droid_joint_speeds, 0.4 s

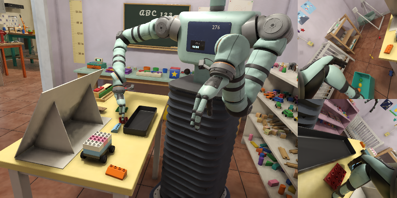R joints 1 80 -47 116 67 -18 -10, 278 -320 33, 0 0 -100, 65 76 0, 53, tips 13 -5 105, 13 85 105, 5 37 62. L joints 28 -6 2 122 41 -136 52, 470 172 243, 0 0 -100, -100 0 0, 81, tips 13 10 103, 18 -89 104, 3 -90 105. Torso joints 277. Base. Camera 938 341 457, -75 -57 -33, -61 79 5

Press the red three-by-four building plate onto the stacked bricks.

[0.06, -0.14, -0.11, -0.17, 0.01, 0.05, -0.13, 0.34, 0.000, 0.000, 0.000, 0.000, 0.000, 0.000, 0.000, 0.000, 0.000, 0.00, 0.00, 0.00, 0.00, 0.00, 0.00, 0.00, 0.00, 0.000, 0.000, 0.000, 0.000, 0.000, 0.000, 0.000, 0.000, 0.000, 0.000, 0.000, 0.000, 0.000]
